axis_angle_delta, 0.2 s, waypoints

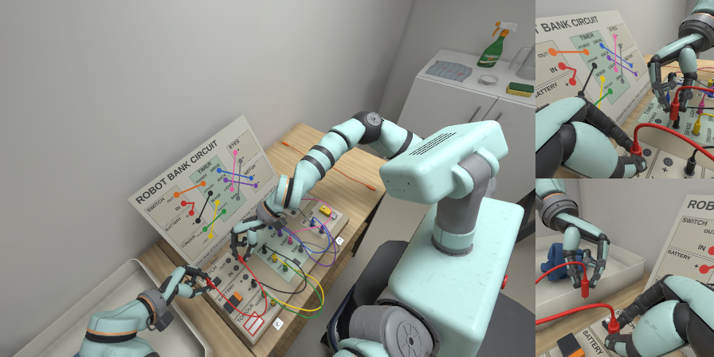R 465 295 987, -32 60 -73, 88 48 1, 1, tips 13 30 104, 14 50 106, 6 38 55. L 482 394 988, -41 -50 -76, -78 63 0, 2, tips 14 -28 105, 13 -49 106, 5 -38 53. Base. Camera 221 390 1568, 48 -43 -77, -74 -67 -9

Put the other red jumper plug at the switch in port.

right position: -0.1 0.5 -2.3; rotation: -0.52 0.72 -0.46 0.1; gripper: 0.0; thumb: 0.1 0.5 -0.1; index: 0.0 -0.6 -0.2; middle: 0.0 0.0 0.0
left position: -0.1 0.4 -1.1; rotation: -0.03 0.02 1.00 2.0; gripper: 0.0; thumb: 0.0 -0.5 -0.1; index: 0.0 0.5 -0.1; middle: 0.0 0.1 0.1
base: 0.0 0.0 0.0
